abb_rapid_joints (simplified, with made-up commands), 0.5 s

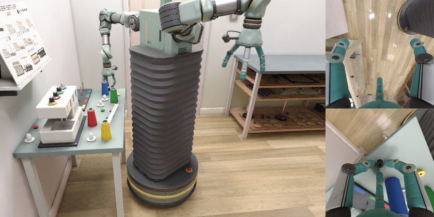R joints -6 94 -61 125 50 -44 -4, 151 -464 36, 0 0 -100, 26 97 0, 30, tips 0 -23 147, 20 11 147, -20 11 146. L joints 106 24 65 110 25 127 85, 164 586 440, 0 0 -100, 0 -100 0, 142, tips 0 82 147, 71 -41 147, -71 -41 147. Torso joints 407. Base. Camera 956 997 698, -61 -65 -46, -74 67 3
T_ROB_R: MoveAbsJ [-5.7,93.7,-61.4,124.8,50.4,-43.9,-4.2], v10, fine, tool0;
T_ROB_R: g_MoveTo 30.3;
T_ROB_R: Set_thumb [0.0,-23.4,146.7];
T_ROB_R: Set_index [20.0,11.2,146.6];
T_ROB_R: Set_middle [-20.4,11.2,146.4];
T_ROB_L: MoveAbsJ [105.6,23.9,65.1,110.3,24.6,127.2,85.4], v10, fine, tool0;
T_ROB_L: g_MoveTo 142.1;
T_ROB_L: Set_thumb [0.0,82.0,146.6];
T_ROB_L: Set_index [71.1,-41.1,146.5];
T_ROB_L: Set_middle [-71.1,-41.0,146.5];
Set_torso [407.3];
Set_base [0.0,0.0,0.0];

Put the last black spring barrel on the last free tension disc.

T_ROB_R: MoveAbsJ [-6.0,90.3,-61.3,121.9,49.8,-44.6,-5.0], v50, fine, tool0;
T_ROB_R: Set_thumb [0.0,-23.0,146.7];
T_ROB_R: Set_index [19.6,11.9,146.8];
T_ROB_R: Set_middle [-20.5,11.2,146.3];
Set_base [0.0,0.2,0.0];
